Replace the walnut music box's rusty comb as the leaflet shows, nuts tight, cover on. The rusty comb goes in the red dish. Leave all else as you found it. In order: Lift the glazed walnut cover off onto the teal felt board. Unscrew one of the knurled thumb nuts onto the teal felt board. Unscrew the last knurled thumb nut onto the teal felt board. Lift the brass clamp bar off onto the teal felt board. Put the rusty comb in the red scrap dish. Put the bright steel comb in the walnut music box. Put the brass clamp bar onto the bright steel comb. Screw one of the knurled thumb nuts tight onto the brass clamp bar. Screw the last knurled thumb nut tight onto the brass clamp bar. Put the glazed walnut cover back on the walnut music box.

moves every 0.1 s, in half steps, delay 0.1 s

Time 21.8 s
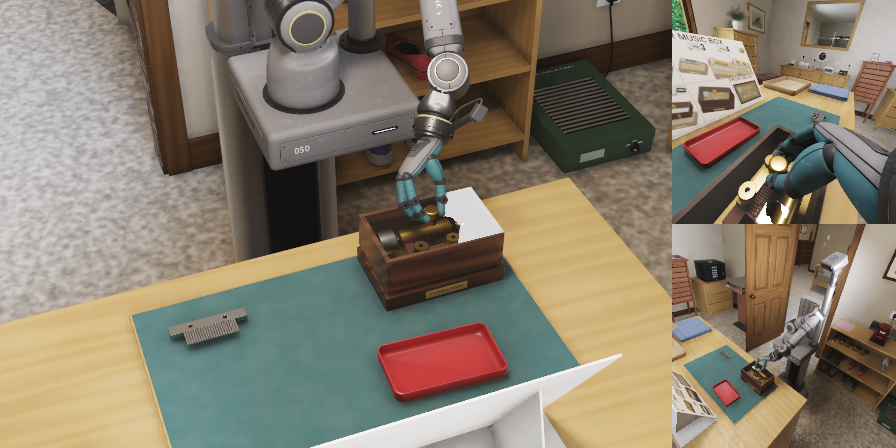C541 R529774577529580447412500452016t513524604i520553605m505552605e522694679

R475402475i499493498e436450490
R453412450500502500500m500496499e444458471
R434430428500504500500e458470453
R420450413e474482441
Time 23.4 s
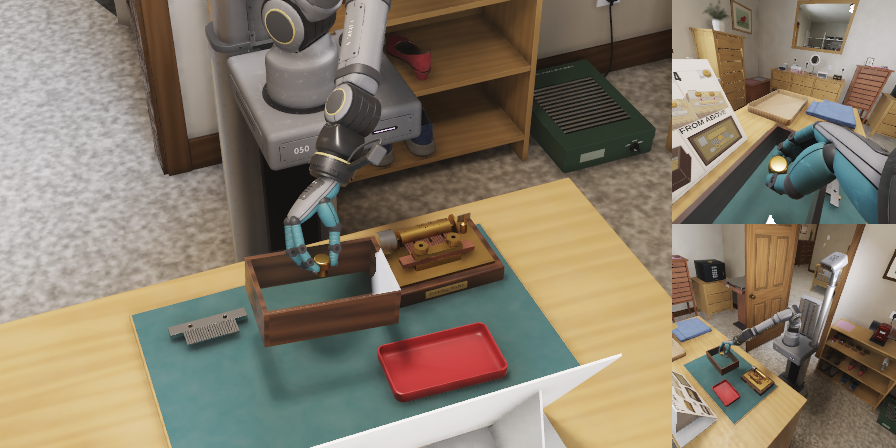C541 R488759530524580445409500459015t512524604i521552605m505551605e508693640

R456600453500504500500e503574427
R472596469
R484582484
R493554495
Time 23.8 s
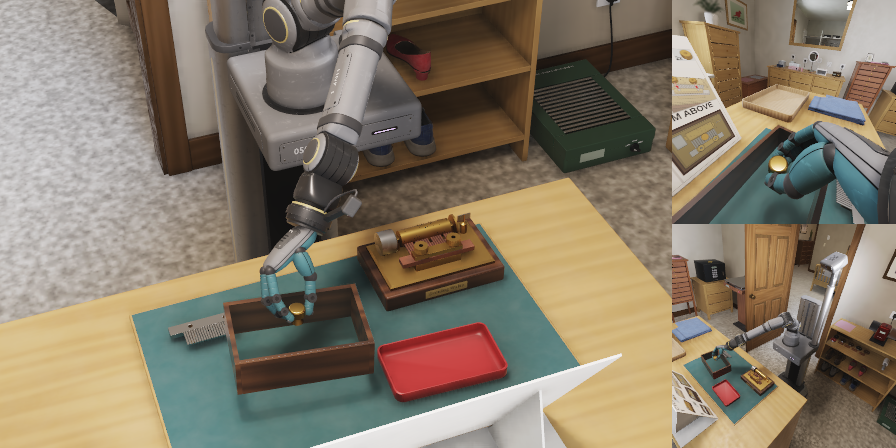C541 R480773521523580444408499461015t514524604i520553606m505551605e508704628

R496528499
hold
hold
hold
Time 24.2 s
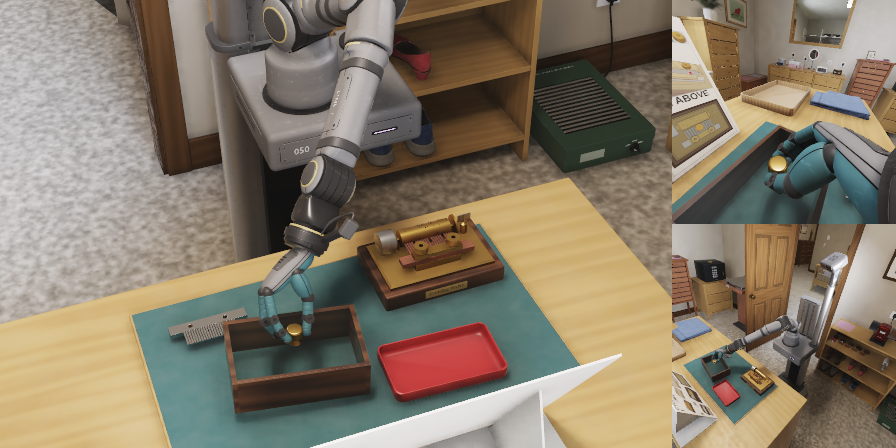C541 R479780520523580444408500461015t514524604i520553606m505551605e509708625

R500498502
R500500502
R500506502498496496500t501511498
R500512502497492492500
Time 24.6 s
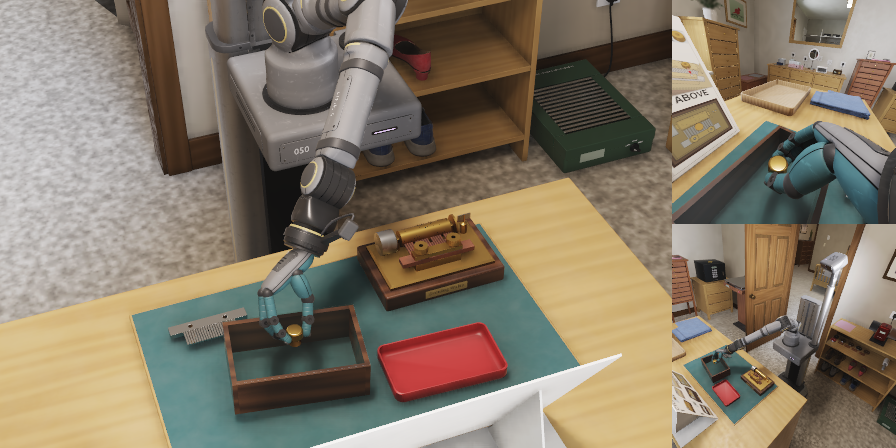C541 R479781520523580444408500461015t514524604i520553606m505551605e509709625

R500514502497492492500
R500516500t501508498i499494499m500498499
Rt501503499i500498500m500499500
R500506500500498500500t500499500i500501500m500501500
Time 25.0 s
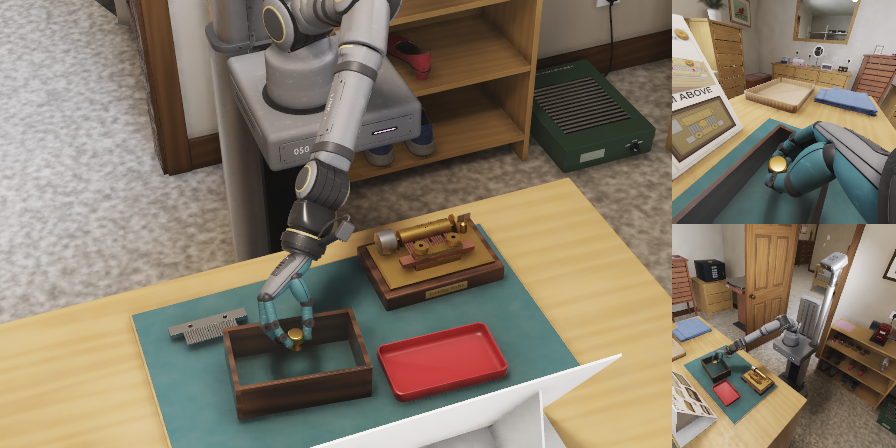C541 R479783520528578444409502458016t513524605i520553606m505551605e507708625

Rt500498500m500501500
Rt500498500i500502500m500502500
Rt500497500i500502500m500503500
Rt500495500i500507500m500507500
Rt500490499i500511499m500513499
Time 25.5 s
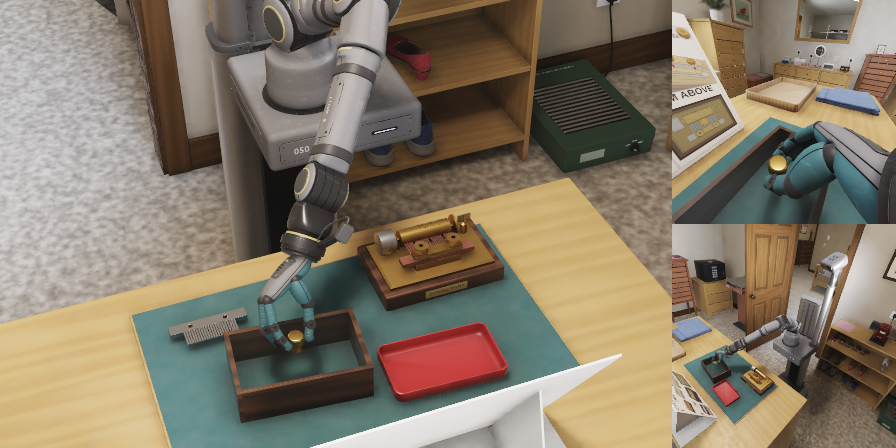C541 R479784520528578444410502457021t513521605i520555606m505554605e506708624

Rt500493500m500511500
Rm500507500
Ri500502500
hold
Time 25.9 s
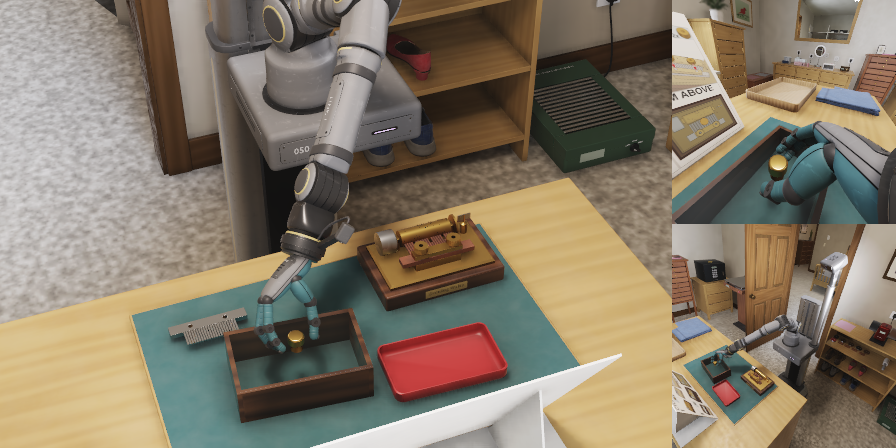C541 R479784520528578444410502457040t513513605i520566605m505565605e506708624

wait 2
R497478508t500504500i500497500m500497500
R500456518502502500500t500506500i500495500m500495500
R521442542506510501500i500495500
R550442562514522502500i499498500m500499500
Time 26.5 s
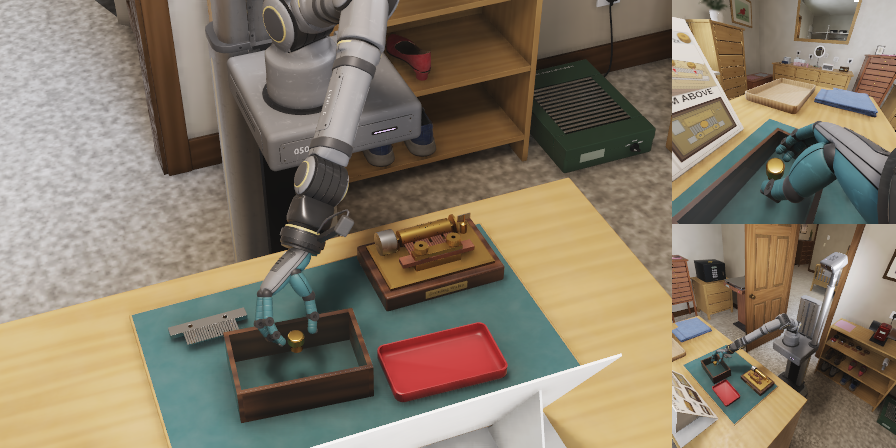C541 R479779523527578444409502459032t513517605i520562605m505562605e507704627

R580452576523538503500t500507498i499497499m500497499
R597462584531552504500t500502499i500499500m500499500e575506565
R608470587537562503500t500499500
R612476590540566501500
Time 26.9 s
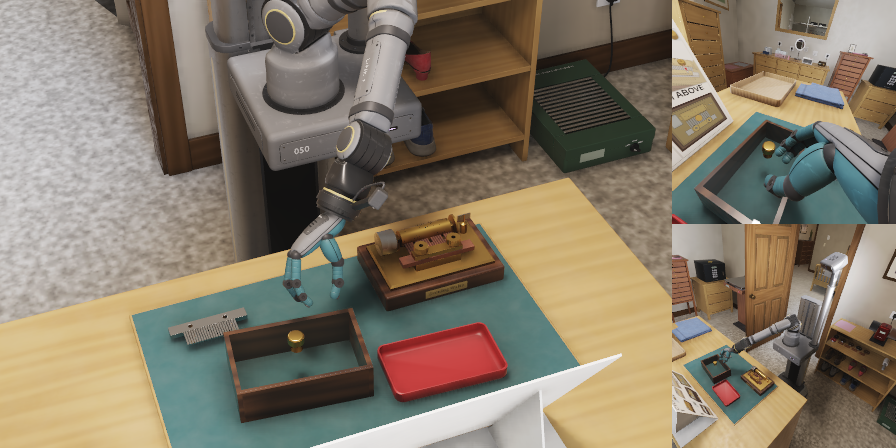C541 R490773533516585450403505477026t513521604i520560605m505560605e516703636

R612482590542568497500
R616488590541566493500
R614492590541566489500e523556477
R616498590540566485500e516562468
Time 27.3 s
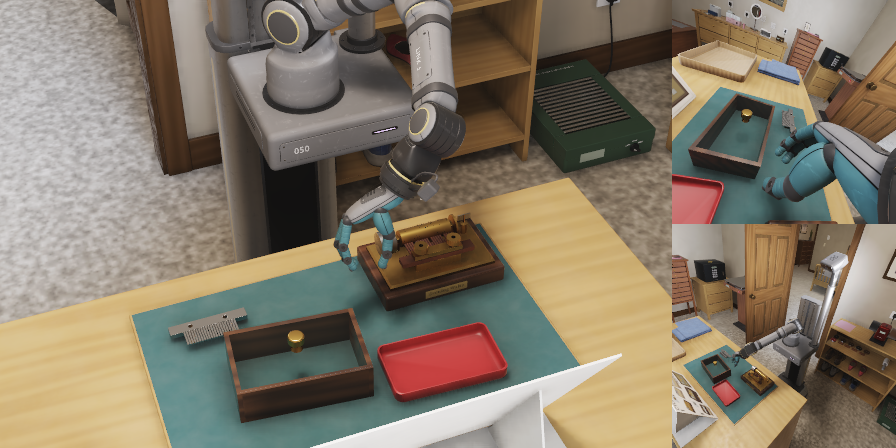C541 R507771547503594465401508513029t513519604i520560605m505561605e522708639

R614502588540566481500e505558459
R612508586538564479500e492550457
R605512583533558478500e489536463
R597518578528550480500e497532478
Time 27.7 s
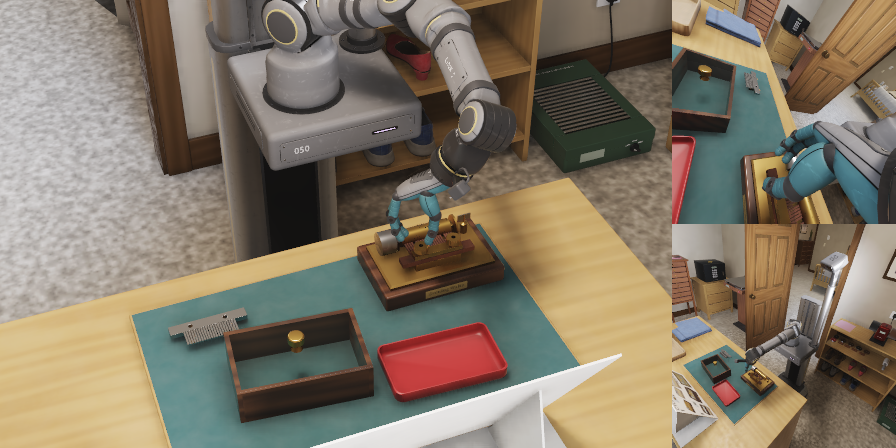C541 R525771561503598483413511548029t513519605i520560605m505561605e524716634

R577522563518536486500e507526493
R556528547513522490500e512522502
R534522528
hold
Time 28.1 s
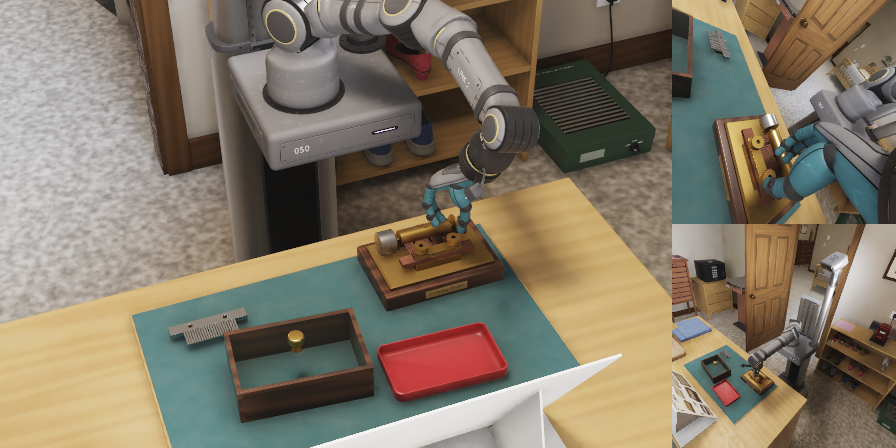C541 R537775571508599491425512565029t513519605i520560605m505561605e524720632

hold
hold
hold
hold
R498510500
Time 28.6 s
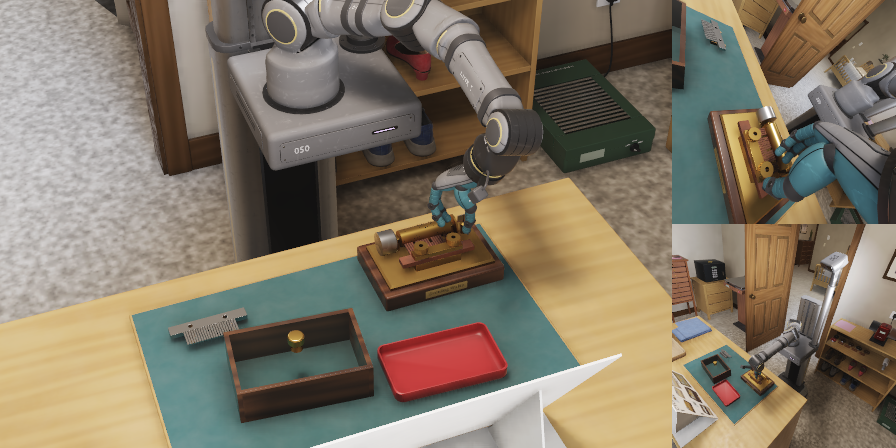C541 R538776572509599492426512566029t513519605i520560605m505561605e525721632

R496522501
R498530500
R498534500
R498530500
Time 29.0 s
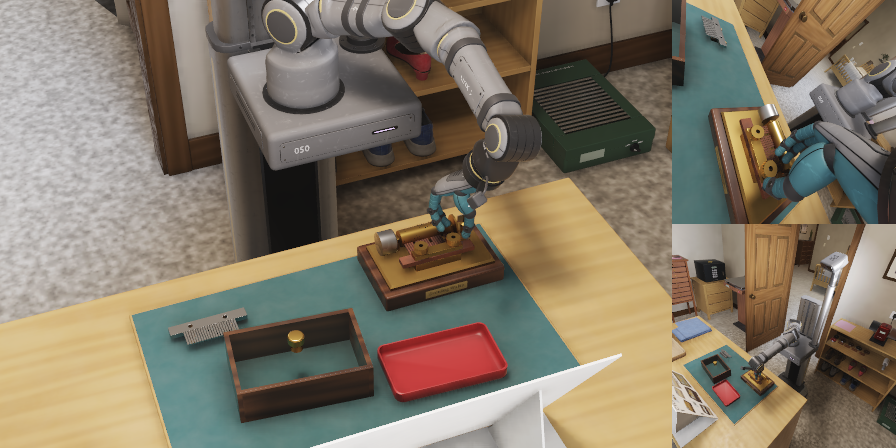C541 R538779572509599492426512566029t513519605i520560605m505561605e525722633

R498524500
hold
hold
hold
